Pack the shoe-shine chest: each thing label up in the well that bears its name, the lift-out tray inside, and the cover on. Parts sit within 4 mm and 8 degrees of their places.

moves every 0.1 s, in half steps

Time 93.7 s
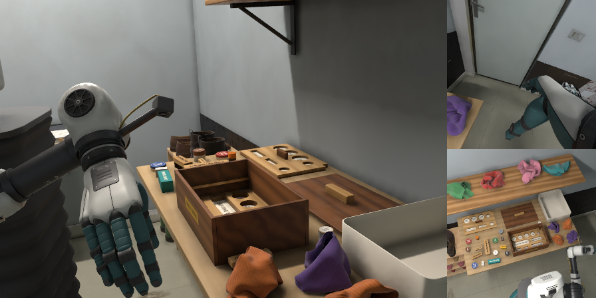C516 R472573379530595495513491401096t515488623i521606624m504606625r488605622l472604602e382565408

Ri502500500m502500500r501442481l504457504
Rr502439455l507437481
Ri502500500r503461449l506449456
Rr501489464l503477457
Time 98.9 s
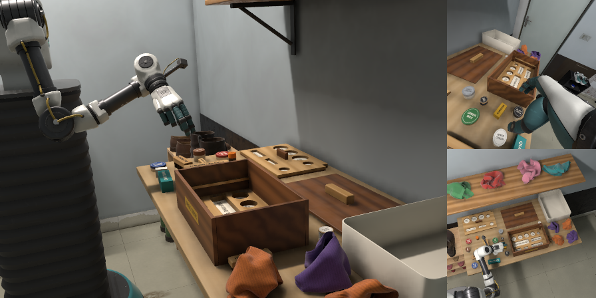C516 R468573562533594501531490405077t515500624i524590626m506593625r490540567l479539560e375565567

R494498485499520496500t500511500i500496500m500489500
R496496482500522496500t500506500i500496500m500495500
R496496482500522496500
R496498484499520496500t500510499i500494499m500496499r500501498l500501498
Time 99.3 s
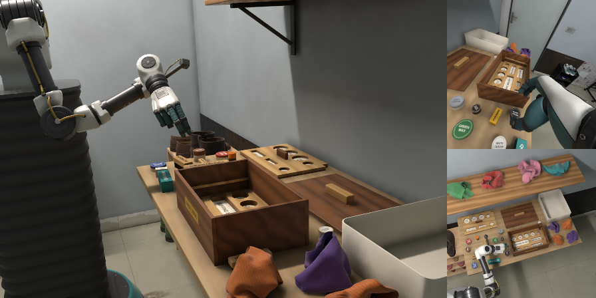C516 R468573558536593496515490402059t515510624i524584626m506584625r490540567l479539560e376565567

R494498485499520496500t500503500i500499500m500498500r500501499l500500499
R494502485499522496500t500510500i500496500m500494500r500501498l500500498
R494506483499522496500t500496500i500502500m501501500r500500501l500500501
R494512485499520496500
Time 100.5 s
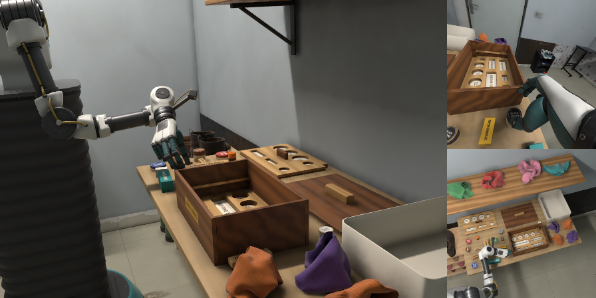C516 R466596548537590479477487404056t515511624i524583625m506583625r490540566l479539560e375566570

R498556501500502500500
R499532503
R499508503
hold
hold
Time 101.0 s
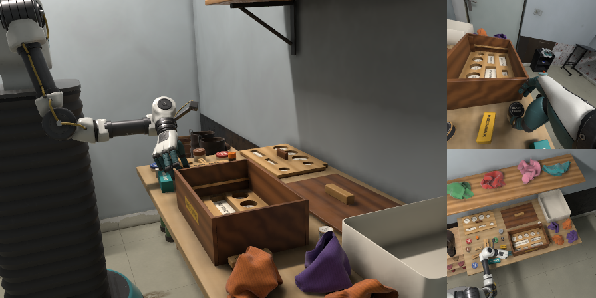C516 R466603548537590479476487404056t515511624i524583625m506583625r490540566l479539560e374566572

R498508501
R500522500
R500528500
R498528501
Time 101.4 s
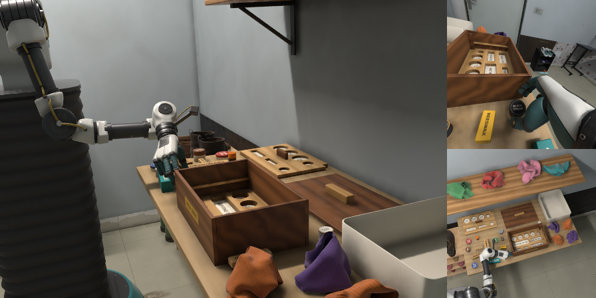C516 R466607547537590479476487404056t515511624i524583625m506583625r490540566l479539560e374567573

R498528501
R499526503
R499514503
hold
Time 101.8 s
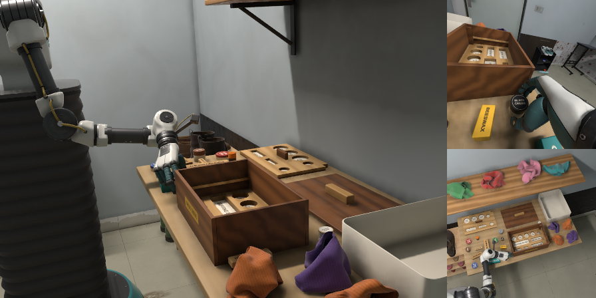C516 R466613548537590479476487404056t515511624i524583625m506583625r490540566l479539560e374567574

hold
hold
Rt500507500i500494500m500494500
Rt500513500i500488500m500488500
Ri500488500m500488500
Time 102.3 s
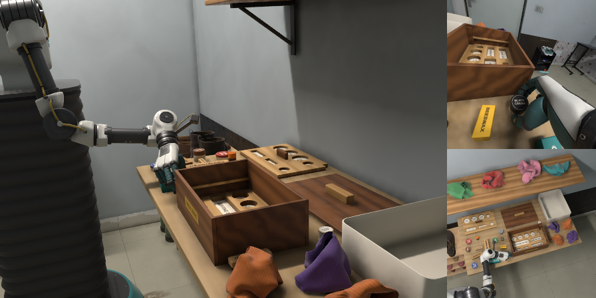C516 R466613547537590479476487404041t515519624i524575625m506575625r490540566l479539560e374567574

Rt500503500i500496500m500496500
Rt500503499r500500499l500500499
Rt501510498i499497499m500499498r500500497l500500497
R499494503t501514497i499495499m500496498l501500497
R501480502t501512498i499494499r500500497
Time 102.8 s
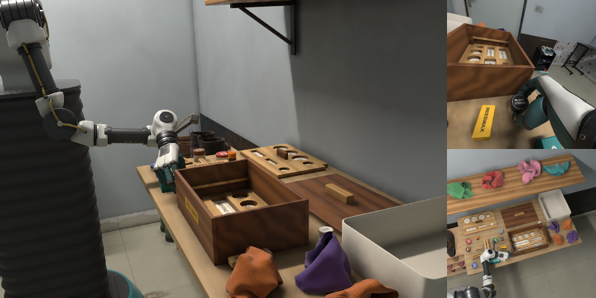C516 R466613548537590479476487404039t515521624i524575625m506574625r490540564l478539557e374567574

R501462502t501513498i499492499m500493499r500500497l501501498
R500440500500498500500l501501498
R502422499500494500500r500500497l500500498
R509408496500488500500r500500497l500500498
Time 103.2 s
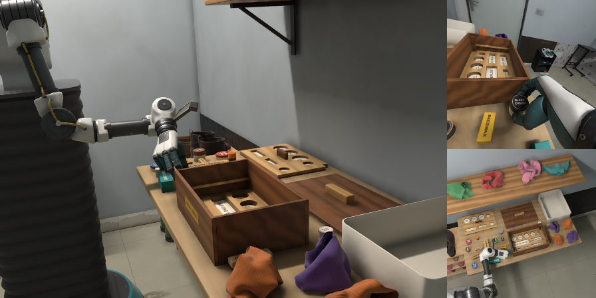C516 R466601547538590480479487403038t515521624i524574625m506573625r490540561l479540555e374566571

R517400494500482500500
R524402491500474500500r500501497l500501498
R529414487500466500500
R531432486500462500500
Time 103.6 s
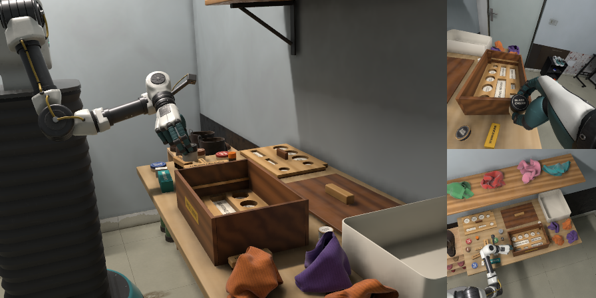C516 R471581545541591488498488401038t515521624i524574625m506573625r490541558l478541552e377563560

R532450488500462500500r500501499l500501499
R532464488500464500500
R534474487499464498500
R534482487499462498500r499501499l500500499
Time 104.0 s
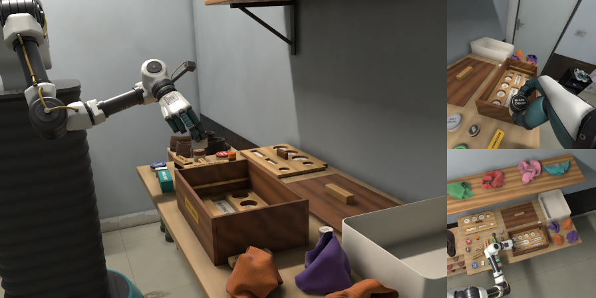C516 R479573543542591499525487404038t515521624i524574625m506573625r490542557l478542551e377556546

R534486487500462500500
R534490487500462500500
R534496487502462499500
R533502486502464499500
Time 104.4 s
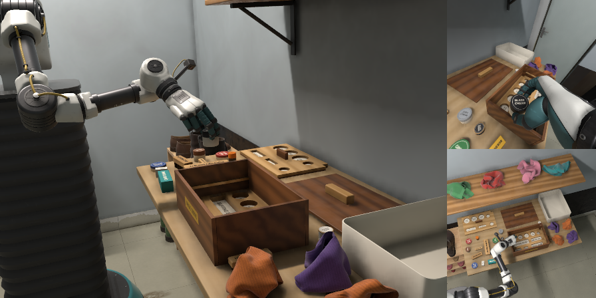C516 R486572540541591510549488414038t515521624i524574625m506573625r490542556l478542551e377545533

R533504486499464498500
R534508487499462498500
R536514487500462500500
R535524485500464500500
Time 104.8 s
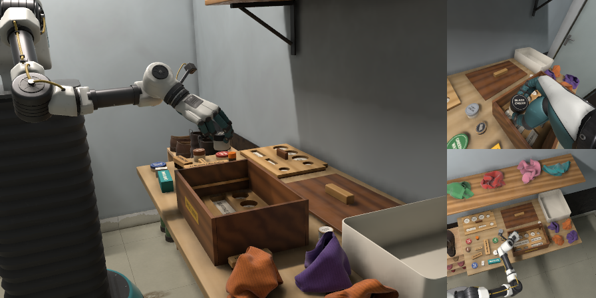C516 R494575537535591523574488433038t515521624i524574625m506573625r490542556l478542551e379538527

R536534487501464497500
R534552487501464497500
R532568488500466500500
R524584491500474500500
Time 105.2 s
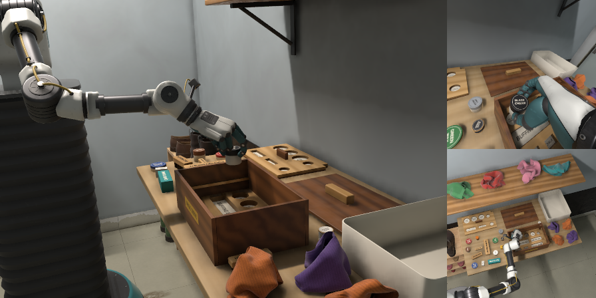C516 R501586534528591532589488456038t515521624i524574625m506573625r490542556l478542551e385541532

R518592496499482498500
R508584499499490498500
R501564504500496500500
R497536503
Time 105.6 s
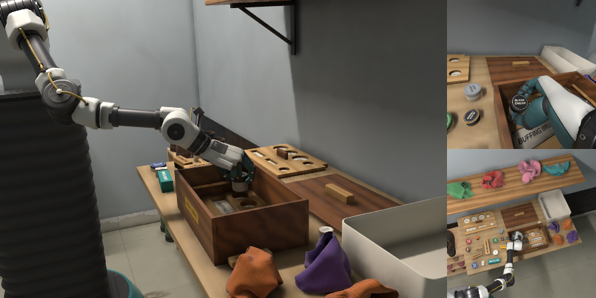C516 R504604533525590535593488464038t515521624i524574625m506573625r490542556l478542551e392546542

hold
hold
R497496503
hold
R497498503498500501500
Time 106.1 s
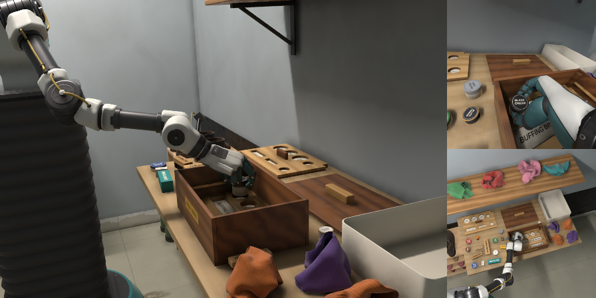C516 R504606534525590535593488464038t515521624i524574625m506573625r490542556l478542551e393546544

hold
R497500503
R496502501
R496504501
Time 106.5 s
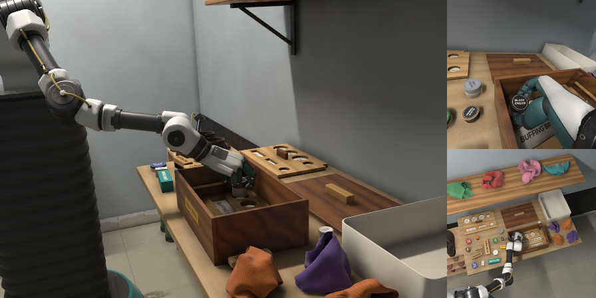C516 R504607534525591534593488464038t515521624i524574625m506573625r490542556l478542551e393546544

R496508501
R497510503
R499508503
R499506503
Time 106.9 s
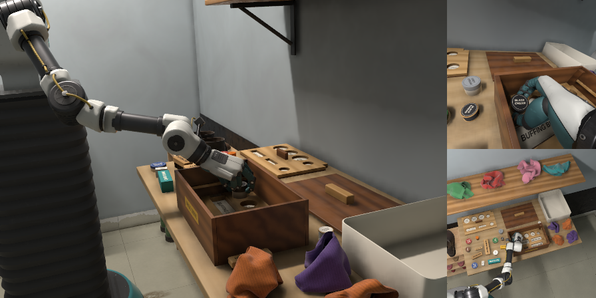C516 R504610534525591534593488464038t515521624i524574625m506573625r490542556l478542551e394547546

R497504503
hold
R496496501
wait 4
R496496501
hold
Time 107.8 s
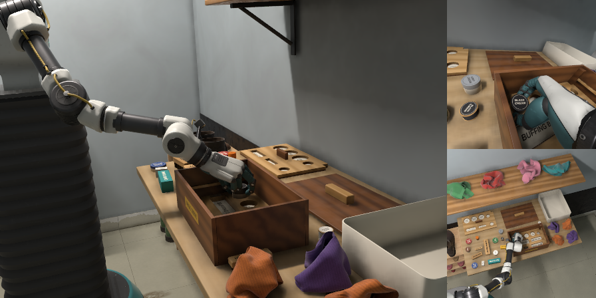C516 R504611534525591534593488464038t515521624i524574625m506573625r490542556l478542551e394547546

hold
Rt501511498i500494499m500496499
Rt501504500i500498500m500498500
Rt500499500i500501500m500501500
Rt500497500i500503500m500503500
Rt500496500i500505500m500505500
hold
Ri500502500r500499502l500499502
Rr500499504l500499503
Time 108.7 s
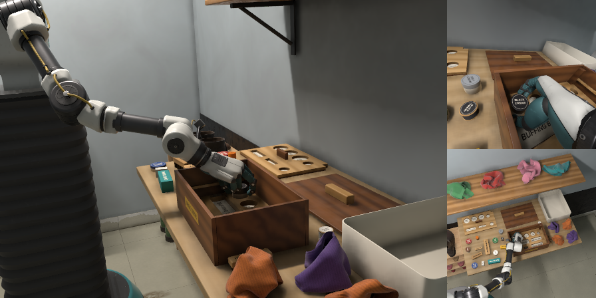C516 R504611533525591534593488464048t515516624i524579626m506578625r490542556l478541551e394547546

Rt500499500r501497505l501497504
R497492503r500499506l501499505
R499488503r500500504
R498480501r500501503l501500503
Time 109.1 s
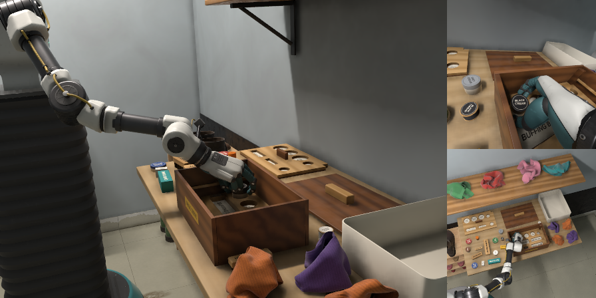C516 R504610534525591534593488464048t515515624i524579625m506578625r490540563l478539557e394547546

R498468501r500500502l500500502
R496454501r500500502l500500502
R497442503
R495428504501498502500r500500501
